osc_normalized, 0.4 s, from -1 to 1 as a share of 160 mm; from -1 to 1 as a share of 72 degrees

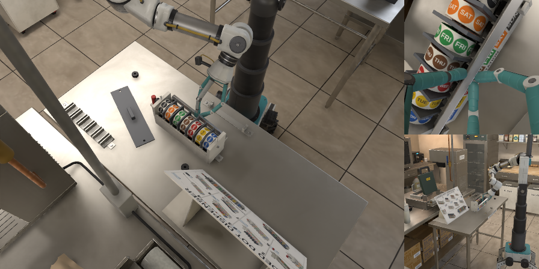R 430 -63 80, 56 -20 -80, -77 21 -60, 10, tips 0 -13 199, 6 8 198, -8 8 198. Base. Camera 964 184 998, -44 -19 -88, -42 91 1

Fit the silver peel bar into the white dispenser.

[0.009, 0.022, -0.029, 0.007, 0.002, 0.001, 1.00, 0.000, 0.000, 0.000, 0.000, 0.000, 0.000, 0.000, 0.000, 0.000, 0.000, 0.000, 0.000]
